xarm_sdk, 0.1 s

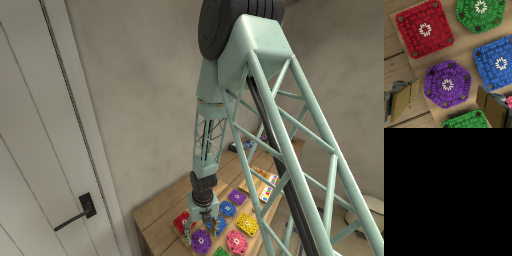R 481 163 76, 1 -1 -100, 25 -97 1, 111. Base. Camera 73 210 776, 94 0 -34, 0 -100 0
arm.set_servo_cartesian([480.5, 163.1, 76.4, 179.4, -0.2, 14.7])
arm.set_gripper_position(534)
base.move(0.0, 0.0, 0.0)

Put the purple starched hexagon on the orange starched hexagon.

arm.set_servo_cartesian([481.2, 164.1, 70.4, 180.1, 0.1, 14.7])
